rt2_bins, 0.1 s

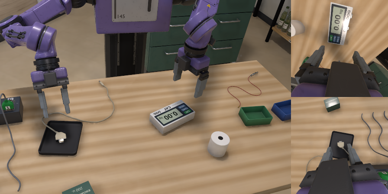R 630 -318 98, 53 9 -84, 18 -98 1, 50. L 577 99 117, 0 0 -100, -91 -41 0, 94. Camera 1249 -222 667, -74 20 -65, 20 98 7

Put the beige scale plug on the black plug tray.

0 126 128 132 128 128 128 120 128 128 128 128 128 128 1
